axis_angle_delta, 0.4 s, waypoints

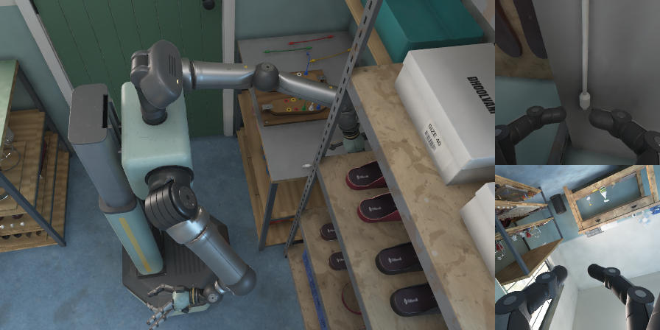R -78 -311 566, -99 9 -7, -11 -95 30, 22, tips 0 -21 145, 23 103 129, 0 19 147, -23 103 129. L 786 43 807, 37 -20 -91, 13 98 -16, 22, tips 0 21 129, 23 -102 129, 0 -19 131, -23 -103 129. Base. Camera 152 -725 2089, 13 53 -84, 98 -17 4

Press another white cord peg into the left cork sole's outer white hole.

right position: 0.0 0.0 0.0; thumb: 0.0 0.0 0.0; index: 0.0 0.0 0.0; middle: 0.0 0.0 0.0; ring: 0.0 0.0 0.0
left position: 0.0 0.1 0.0; rotation: 0.35 -0.13 -0.93 0.1; gripper: 2.2; thumb: 0.0 0.0 0.0; index: 0.0 0.0 0.0; middle: 0.0 0.0 0.0; ring: 0.0 0.0 0.1
base: 0.0 0.0 0.0
